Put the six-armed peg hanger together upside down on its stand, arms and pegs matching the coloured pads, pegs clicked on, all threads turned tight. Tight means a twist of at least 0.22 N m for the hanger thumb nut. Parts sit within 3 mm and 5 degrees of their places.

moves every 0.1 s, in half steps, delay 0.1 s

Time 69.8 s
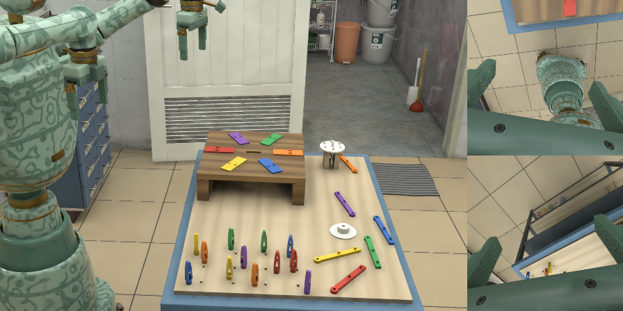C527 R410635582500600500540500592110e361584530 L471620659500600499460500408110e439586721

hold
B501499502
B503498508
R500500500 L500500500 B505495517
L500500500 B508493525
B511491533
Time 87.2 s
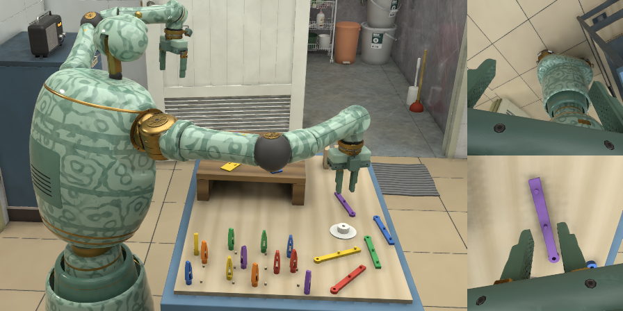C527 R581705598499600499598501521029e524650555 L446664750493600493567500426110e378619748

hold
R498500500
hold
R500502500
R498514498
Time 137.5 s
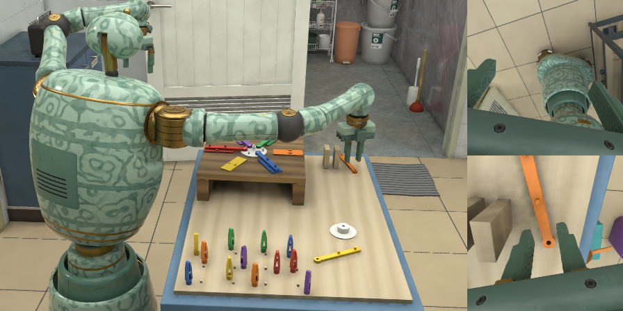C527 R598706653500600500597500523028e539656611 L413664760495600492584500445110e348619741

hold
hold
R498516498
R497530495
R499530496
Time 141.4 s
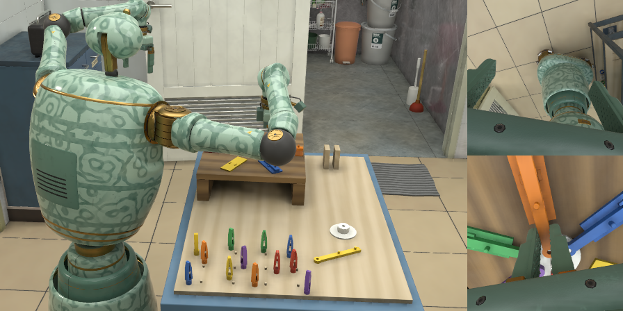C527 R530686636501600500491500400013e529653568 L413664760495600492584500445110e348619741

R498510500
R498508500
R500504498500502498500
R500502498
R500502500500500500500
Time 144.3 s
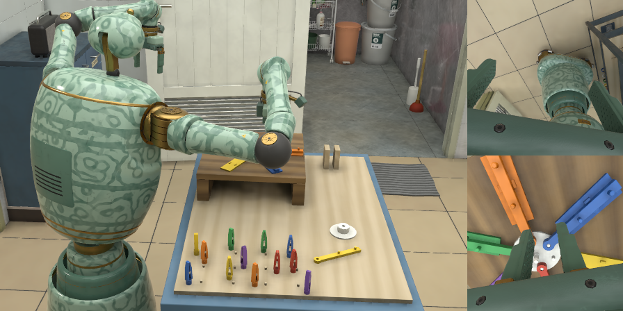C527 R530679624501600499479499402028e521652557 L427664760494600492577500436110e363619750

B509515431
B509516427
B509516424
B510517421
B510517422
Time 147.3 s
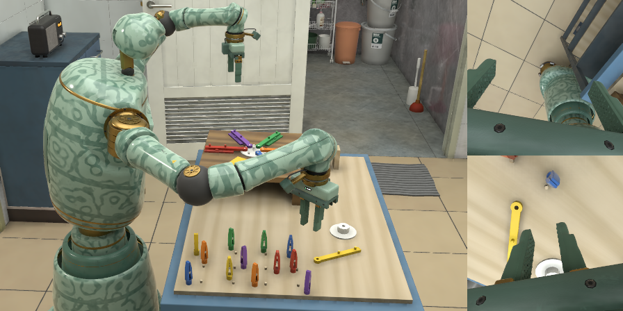C527 R553697538499600501440499580028e485657532 L503664741500600500521500402110e438623771

R546546477498542498500 L498500500
R521538490498520498500
R505522495
R500506498
hold
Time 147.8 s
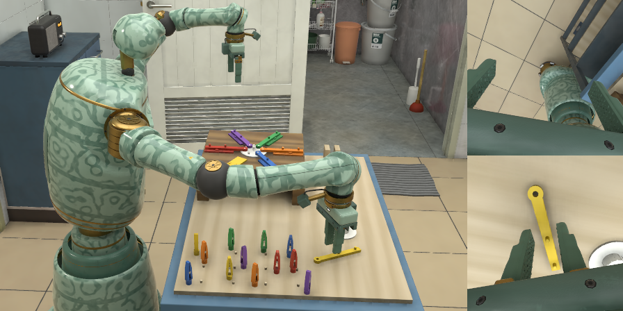C527 R562706534499600500464500593028e490659537 L503664741500600500521500402110e438623771

hold
R502514500
R504530501
R504530501500498500500
R500520500
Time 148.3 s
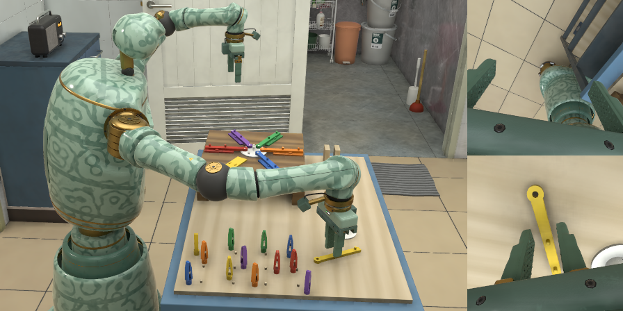C527 R562711534500600500464500593028e491661538 L503664741500600500521500402110e438623771

hold
R498502500
hold
R500498500500500500472
hold
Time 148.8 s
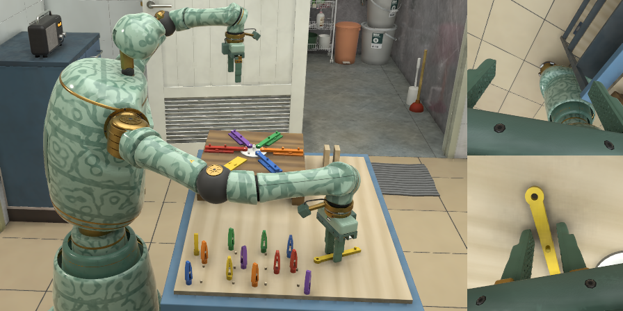C527 R562712534500600500463500593023e491662538 L503664741500600500521500402110e438623771

hold
hold
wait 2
R495474505500496500500
R491446512500486500500
R477428532500460500500
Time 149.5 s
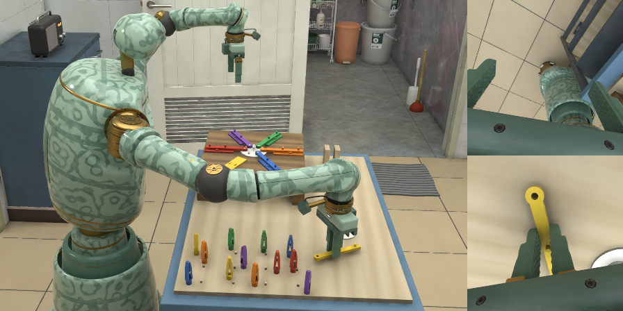C527 R562707535500600500459500591013e490660537 L503664741500600500521500402110e438623771

R464424553500434500500
R452436571500414500500
R445450584500402500500
R444464588500396502500
R444472588500394502500
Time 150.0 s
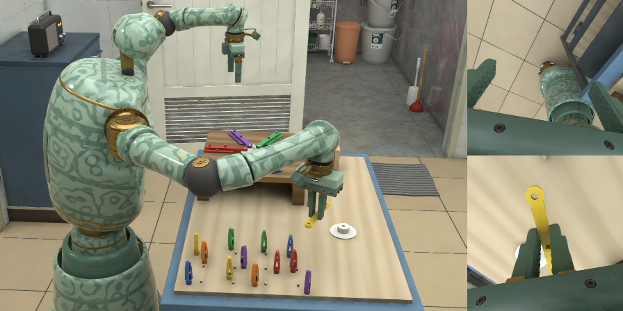C527 R550692554501600499406501535013e484653530 L503664741500600500521500402110e438623771

R444478588502394502500
R442478588502394502500
R442476588502394500500
R444476588500394500500
R444478588500394502500
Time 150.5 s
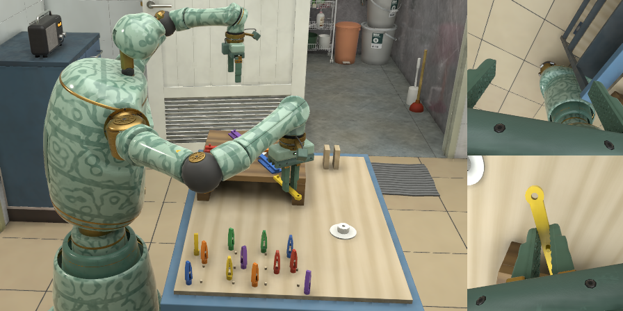C527 R535686577501600499419500441013e483649531 L503664741500600500521500402110e438623771

R444478588500396502500
R444478588502394502500
R444476588502394500500
R443476590502394500500
R443478590500394500500
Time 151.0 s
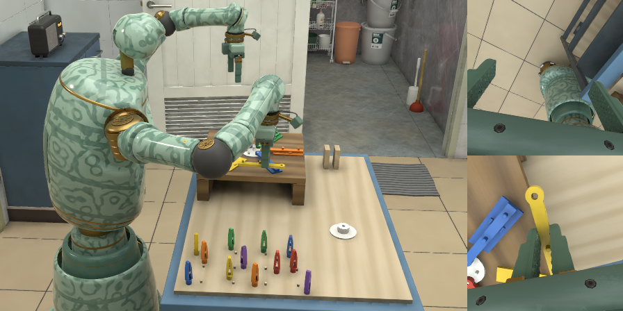C527 R520680601501600500503500400013e490644538 L503664741500600500521500402110e438623771

R444482588500396502500
R445490584502400502500
R453508572502416502500
R466526554502434500500
R479538532502460500500
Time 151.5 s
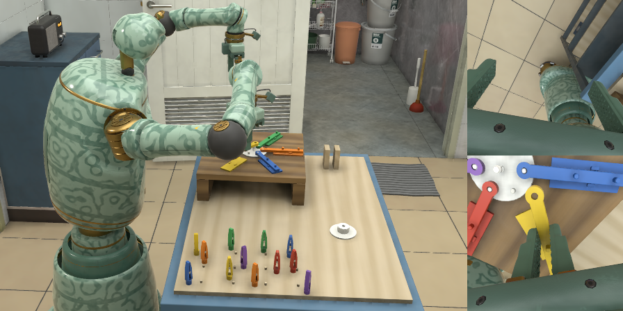C527 R508680621500600499576499435013e498640551 L503664741500600500521500402110e438623771

R488538516502482500500
R497522505
R498506502500498500500
hold
hold
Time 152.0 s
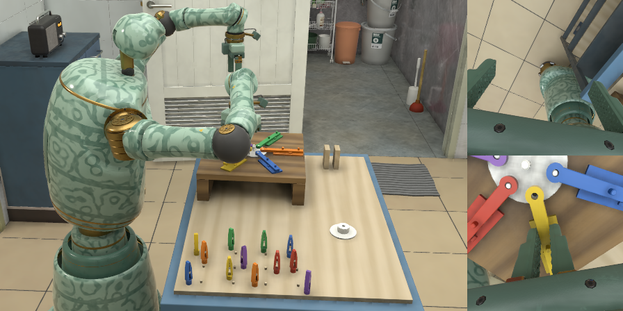C527 R506685623500600500581500441013e499643552 L503664741500600500521500402110e438623771

R500500500
R500502500
R500506500500500498500
R498508500
R498510500
R500510500
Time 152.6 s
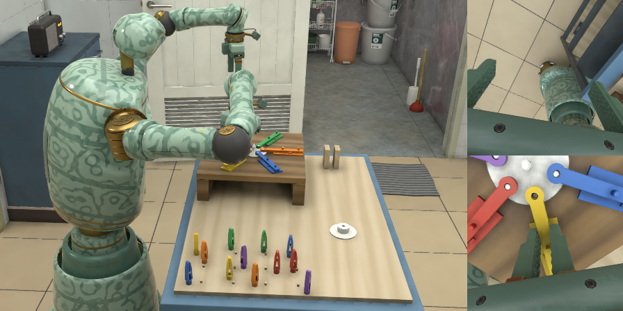C527 R507687623501600500581499441013e500644552 L503664741500600500521500402110e438623771

R500506500
R498506500500502498500
R498508500
R500500500500500500500
R498498500
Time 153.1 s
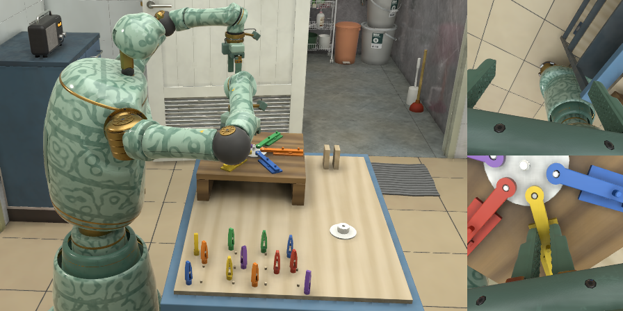C527 R507688623501600499580499441013e500644552 L503664741500600500521500402110e438623771

hold
hold
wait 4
R498498500502502498500
hold
R500500500
